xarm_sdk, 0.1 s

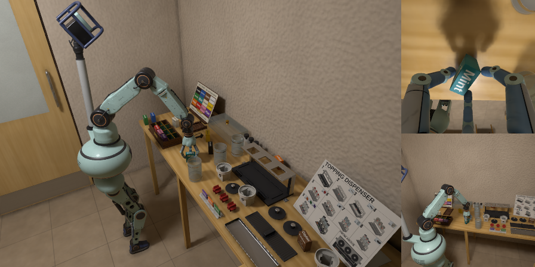R 427 -278 58, 0 0 -100, -48 -88 0, 56, tips 0 -35 147, 32 18 146, -31 18 146. Base. Camera -160 -1641 1130, 38 76 -53, 88 -47 -5
arm.set_servo_cartesian([427.2, -277.8, 57.8, -179.8, 0.2, -28.8])
arm.set_gripper_position(333)
arm.move_thumb(0.0, -35.1, 146.6)
arm.move_index(31.5, 18.1, 146.2)
arm.move_middle(-31.3, 17.8, 146.3)
base.move(0.0, 0.0, 0.0)

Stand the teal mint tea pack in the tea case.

arm.set_servo_cartesian([427.2, -277.8, 56.1, -179.8, 0.2, -28.8])
arm.set_gripper_position(289)
arm.move_thumb(0.0, -30.3, 146.6)
arm.move_index(27.9, 16.3, 146.2)
arm.move_middle(-27.3, 15.8, 146.3)
base.move(-0.1, 0.0, 0.0)
